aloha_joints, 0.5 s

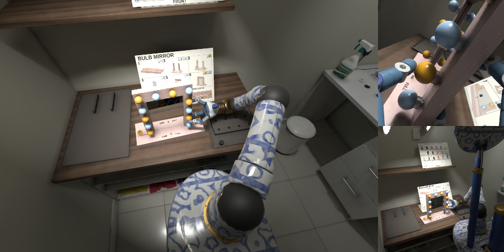R joints 37 73 22 81 50 90 -56, 519 52 117, -8 100 0, 100 8 0, 88, tips 0 -46 147, 49 26 147, -48 26 147. Torso joints 583. Base. Head -10 55. Camera 11 139 756, 56 -10 -82, -17 -99 0
[0.654, 1.272, 0.392, 1.413, 0.867, 1.566, -0.976, 0.62, 0.000, -0.046, 0.147, 0.049, 0.026, 0.147, -0.048, 0.026, 0.147, 0.583, 0.000, 0.000, 0.000, -0.171, 0.964]

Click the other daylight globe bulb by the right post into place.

[0.652, 1.277, 0.392, 1.403, 0.866, 1.568, -0.974, 0.73, 0.000, -0.058, 0.146, 0.052, 0.029, 0.146, -0.052, 0.029, 0.146, 0.583, 0.000, 0.000, 0.000, -0.169, 0.964]
